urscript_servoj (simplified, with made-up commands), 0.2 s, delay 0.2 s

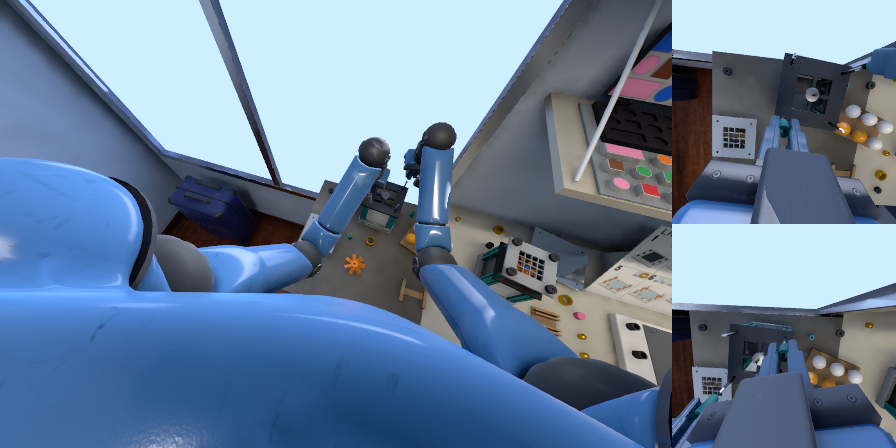R joints -12 32 87 0 -102 1, 653 -96 252, 29 6 -96, 18 -98 0, 15. L joints -23 22 103 -5 -110 14, 559 30 250, 28 -3 -96, -12 -99 0, 15. Torso joints 766. Base. Camera 91 17 871, 43 12 -89, 28 -96 0
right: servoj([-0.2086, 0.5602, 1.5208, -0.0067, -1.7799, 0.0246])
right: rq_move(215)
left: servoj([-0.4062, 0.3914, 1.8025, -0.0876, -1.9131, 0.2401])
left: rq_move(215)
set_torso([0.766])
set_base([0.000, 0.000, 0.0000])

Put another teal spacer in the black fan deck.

right: servoj([-0.2112, 0.5523, 1.5120, -0.0074, -1.7634, 0.0271])
right: rq_move(255)
left: servoj([-0.4076, 0.3842, 1.7935, -0.0876, -1.8968, 0.2428])
left: rq_move(255)
set_base([0.000, 0.000, 0.0001])
